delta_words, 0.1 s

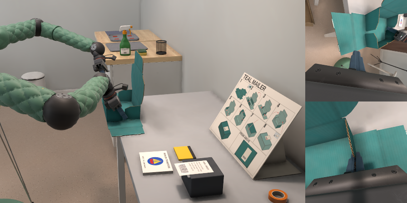R -137 674 1563, 49 87 10, 21 0 -98, 3. L -279 613 1934, 23 75 -62, -17 -59 -79, 0. Base. Camera 700, 0 36 93, 100 0 0

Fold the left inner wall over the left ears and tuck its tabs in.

R right 0 tipaway 0 close 3 L left 25 down 19 away 21 tipnear 8 ccw 15 tipleft 5 B500500500
